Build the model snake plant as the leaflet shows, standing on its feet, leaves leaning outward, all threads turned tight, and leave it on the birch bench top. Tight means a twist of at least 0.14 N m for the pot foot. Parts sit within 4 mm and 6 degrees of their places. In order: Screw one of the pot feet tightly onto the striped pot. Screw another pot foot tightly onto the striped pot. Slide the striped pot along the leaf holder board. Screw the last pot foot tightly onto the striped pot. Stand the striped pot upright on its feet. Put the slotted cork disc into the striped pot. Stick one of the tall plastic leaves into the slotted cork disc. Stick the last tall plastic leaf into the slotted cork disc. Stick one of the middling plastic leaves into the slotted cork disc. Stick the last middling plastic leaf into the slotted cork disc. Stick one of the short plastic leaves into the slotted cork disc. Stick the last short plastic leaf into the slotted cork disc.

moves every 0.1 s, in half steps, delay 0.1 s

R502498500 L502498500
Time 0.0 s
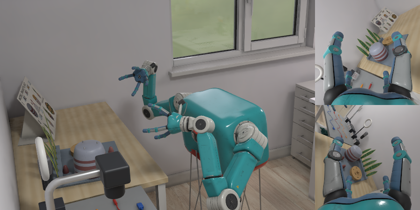C521 R462650737462508408408488537126t500427623i572500623m500572623r428500623e482716805 L489658622411507545544487589126t500573623i573500623m500427623r427500623e549714562

R502494500 L502494500
R502484502e497490496 L502484502e513478490
R504472502e497478494 L504470502e522460485
R504462501e499468494 L504460501e524452487
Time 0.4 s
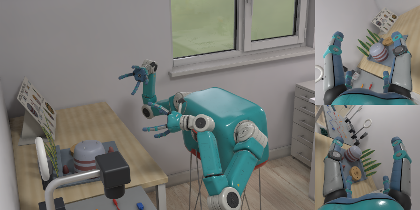C521 R462647737462508408408488537126t500427623i572500623m500572623r428500623e481713804 L489654622411507545544487589126t500573623i573500623m500427623r427500623e551709560

R502454500e499458496 L502454500e522446489
R502444502e496448499 L502444502500500502500e517436490
R502446502500500502500e498450500 L502446500e513442492
R502456500e500462498 L502456500e512454498
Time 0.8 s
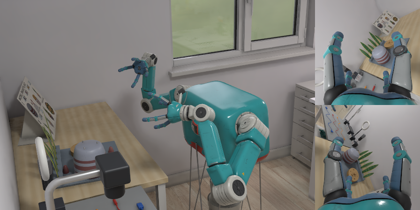C521 R463636737462508408408487537126t500427623i572500623m500572623r428500623e481702804 L489643622411507545544488589126t500573623i573500623m500427623r427500623e555696558

R500460500e502466498 L500462500e512458498
R502460500e502464498 L502460500e512458498
R502460500e502462498 L502460500e510456499
R500460500e502464498 L500460500e510458499
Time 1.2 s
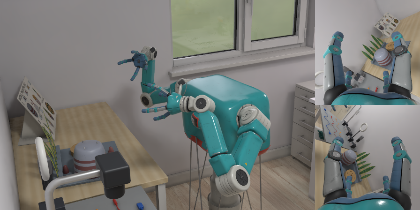C521 R463628737462508408408487537126t500427623i572500623m500572623r428500623e481694803 L489635622411507545544488589126t500573623i573500623m500427623r427500623e558687557

R500460500e502464498 L500460500e510456499
R502460500e502466498 L502460500e510458499
R502460500e502464498 L502460502e510458499
R500458500e502462498 L502458502e508454499
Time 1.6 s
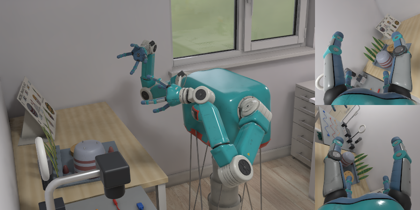C521 R463620737462508408408487537126t500427623i572500623m500572623r428500623e481686803 L489627622411507545544488589126t500573623i573500623m500427623r427500623e560677557

R500458502e502460498 L500458500e508454497
R502460502e502462498 L500460500e508456497
R502462500e502464498 L502462500e508458497
R500462500e502466498 L502462500500500498500e508460497
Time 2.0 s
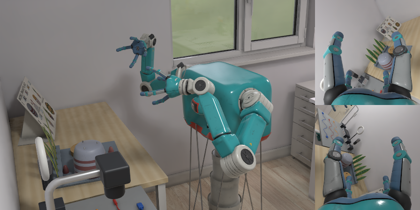C521 R462611737462508408408487537126t500427623i572500623m500572623r428500623e482677803 L489618622411507545544488589126t500573623i573500623m500427623r427500623e562667556

R500466500500500498500e504470497 L500468500e512462498
R500476500e507480495 L500478500e516470498
L502488500e513484496
hold
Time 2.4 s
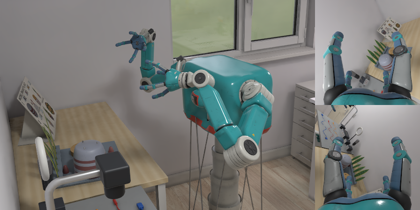C521 R462606737462508408408488537126t500427623i572500623m500572623r428500623e483673802 L489614622411507545544487589126t500573623i573500623m500427623r427500623e564661556

hold
hold
L502496500
hold
hold
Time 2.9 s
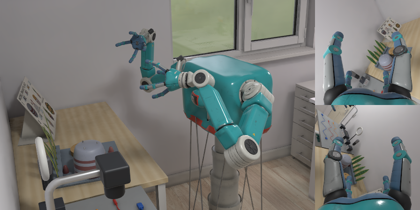C521 R462606737462508408408488537126t500427623i572500623m500572623r428500623e482673802 L489614622411508545544487589126t500573623i573500623m500427623r427500623e564661555

L503496504502504500500
L507494511504506499500e502498498
L510494517508510497500e504492497
L513492522511514495500e504488497
L517492526513516492500e505490495
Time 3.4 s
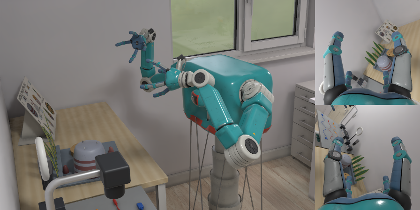C521 R462607737462508408408488537126t500427623i572500623m500572623r428500623e482673802 L490613625414507550549482586126t500573623i573500623m500427623r427500623e565660555

L520488531517518492500e505488495
L524486535521522491500e507486493
L528484536524524487500e509482491
L532480534528526483500e511480491
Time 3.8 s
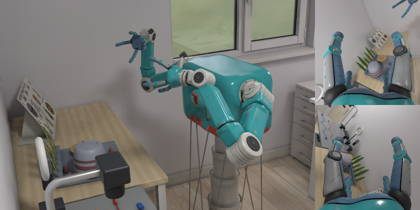C521 R462607737462508408408488537126t500427623i572500623m500572623r428500623e482673802 L495611632423505563559467574126t500573623i573500623m500427623r427500623e566656553

L536474535533528482500e513482490
L538468533535528480500e513478490
L541464529539528477500e515478490
L539458525544530473500e515476492
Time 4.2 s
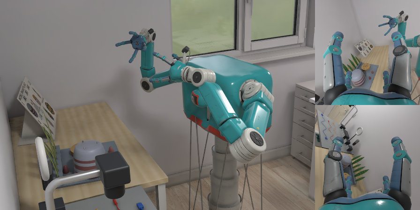C521 R462606737462508408408488537126t500427623i572500623m500572623r428500623e482673802 L503605639437497578565442550126t500573623i573500623m500427623r427500623e569651551

L538452519546528470500e515474492
L533444510551526466500e515474492
L528440502555526463500e517474492
L519436490558522459500e519472492
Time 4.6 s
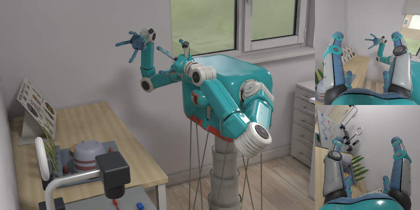C521 R462607737462508408408488537126t500427623i572500623m500572623r428500623e482673802 L511594642452480585553416510126t500573623i573500623m500427623r427500623e573645549

L509434479562518458500e523468493
L498432467564516456500e525466493
L487434456567514452500
L477442445569508450500
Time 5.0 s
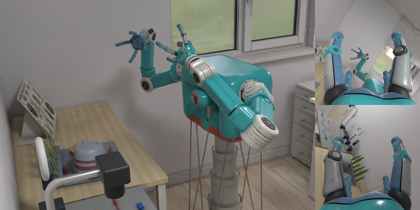C521 R462606737462508408408488537126t500427623i572500623m500572623r428500623e482672802 L511579636452457576521410462126t500573623i573500623m500427623r427500623e578637548

L466452433571504451500
L459464424573500451500e524474499
L454478416573496449500e529474498
L453492409573490449500e530468500
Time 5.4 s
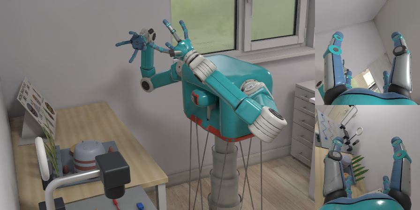C521 R462607737462508408408488537126t500427623i572500623m500572623r428500623e482673802 L503570620433444550490441420126t500573623i573500623m500427623r427500623e584631547

L456508404573486449500
L458528400573482451500
L467542399571476451500
L478556402569474452500
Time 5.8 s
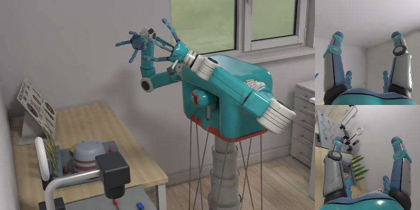C521 R462606737462508408408488537126t500427623i572500623m500572623r428500623e482673802 L492575597410457512488497401126t500573623i573500623m500427623r427500623e591624547

L492568406568472454500
L503576414564468454500
L516582423560466455500e527474508
L529584433556466457500e531476508
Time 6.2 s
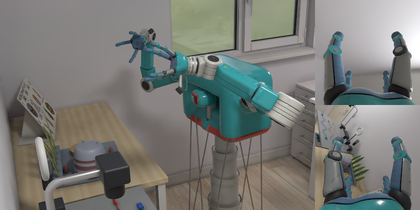C521 R462606737462508408408488537126t500427623i572500623m500572623r428500623e482673802 L491591576403494477518545412126t500573623i573500623m500427623r427500623e598619549

L544584443552466458500e529482508
L552582454550466460500e527484508
L559576463545466461500e525482509
L564570472541466463500e523484509
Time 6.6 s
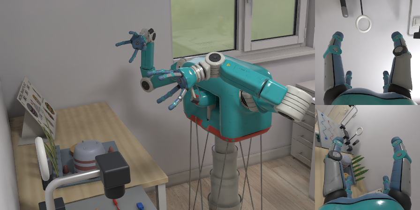C521 R462606737462508408408488537126t500427623i572500623m500572623r428500623e482672802 L501611564416536459554562444126t500573623i573500623m500427623r427500623e605615551

L567562482537468464500e519486508
L568554489533472466500
L565544494528474469500
L563538500524476471500
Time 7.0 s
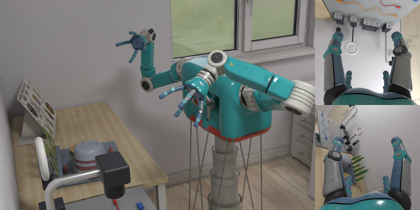C521 R462606737462508408408488537126t500427623i572500623m500572623r428500623e482673802 L516626560440566456579556475126t500573623i573500623m500427623r427500623e610613552

L558532503521478475500
L552524505519482478500
L548518506517486480500
L540512505512488483500
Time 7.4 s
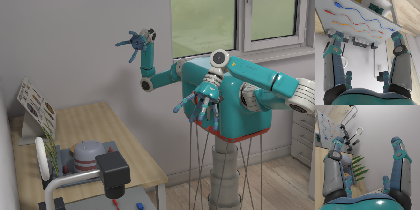C521 R462606737462508408408488537126t500427623i572500623m500572623r428500623e482672802 L529633561460582460591542496126t500573623i573500623m500427623r427500623e613612554

L530508504510490487500
L522506505507492491500
L514502504505496495500
hold
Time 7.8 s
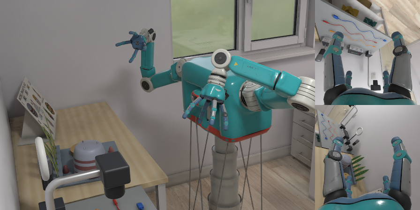C521 R462606737462508408408488537126t500427623i572500623m500572623r428500623e482672802 L535635562470588463594534505126t500573623i573500623m500427623r427500623e614611554

L502498500
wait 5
L502496502
hold
hold
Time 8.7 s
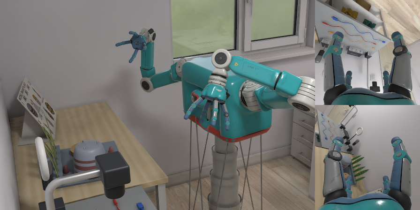C521 R462606737462508408408488537126t500427623i572500623m500572623r428500623e482672802 L536635562470588463594534505126t500573623i573500623m500427623r427500623e614611554

hold
R502496498
R507494495498496500500
R511492489498492500500
R518488482496486499500e500494502
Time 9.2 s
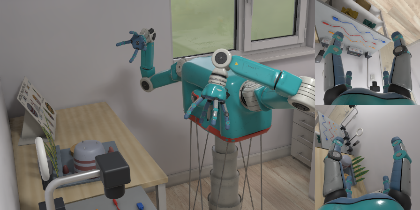C521 R463606736465507407407488535126t500427623i572500623m500572623r428500623e482672802 L536635562470588463594534505126t500573623i573500623m500427623r427500623e614611554

R527484475494480497500e501490506
R534482472493476495500e496488501
R540476469491472493500e492486501
R547472466489468489500e494482503
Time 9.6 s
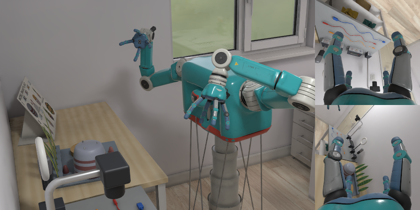C521 R471602729482503402402493518126t500427623i572500623m500572623r428500623e481669803 L536635562470588463594534505126t500573623i573500623m500427623r427500623e614611554

R553468466488464484500e493482505
R559464467486460480500e492478503
R558460469485458476500e492476503
R554456475484458470500e492476503
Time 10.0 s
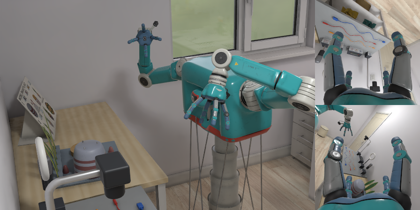C521 R483594722510494401401509489126t500427623i572500623m500572623r428500623e479664804 L536635562470588463594534505126t500573623i573500623m500427623r427500623e614611554

R549450478483458461500e492474503
R541442481484460454500e492470503
R528438483485462448500e492468503
R510438483486464440500e494466503
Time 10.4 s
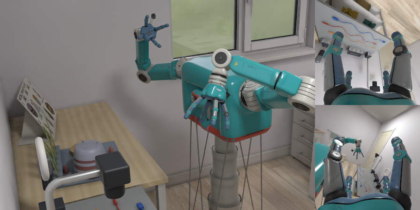C521 R493582717533474409417537459126t500427623i572500623m500572623r428500623e477657805 L536635562470588463594534505126t500573623i573500623m500427623r427500623e614611554

R488438482487470432500e496466503
R465440477490476424500e497468508
R443450473495482417500e498464504
R418466465497490411500e499464504
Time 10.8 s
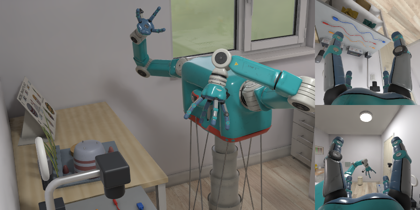C521 R485569712527449418458570442126t500427623i572500623m500572623r428500623e476649806 L536635562470588463594534505126t500573623i573500623m500427623r427500623e614611554

R396486458502498405500
R381508456507504400500
R382522463505506396500e500460502
R391530472502506393500e496464498 Le500498502
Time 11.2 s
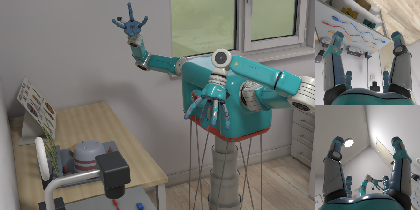C521 R459570703484446417517581444126t500427623i572500623m500572623r428500623e476640807 L536635562470588463594534505126t500573623i573500623m500427623r427500623e614611554

R410528482495504395500e493464493 Le500496502
R434518496483502397500e491468491
R453512504474502404500e492466487 L502498500
R466508510469504413500e493468489
